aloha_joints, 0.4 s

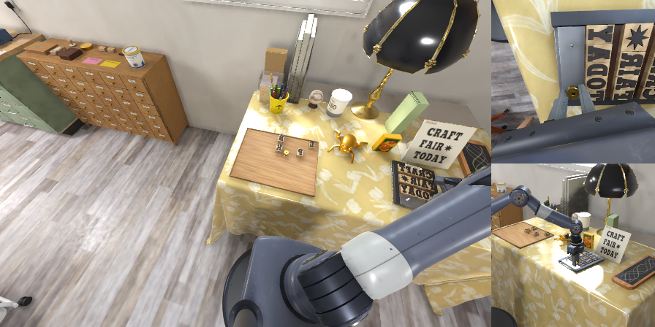R joints 49 71 43 0 66 -148, 473 -479 50, 0 -1 -100, 99 15 0, 24. Torso joints 498. Base. Camera 9 170 751, 54 15 -83, 26 -96 0
[0.859, 1.244, 0.746, -0.002, 1.144, -2.584, 0.22, 0.498, 0.000, 0.000, 0.000]

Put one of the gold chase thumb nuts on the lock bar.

[0.861, 1.237, 0.762, 0.003, 1.131, -1.786, 0.13, 0.498, 0.000, 0.000, 0.000]
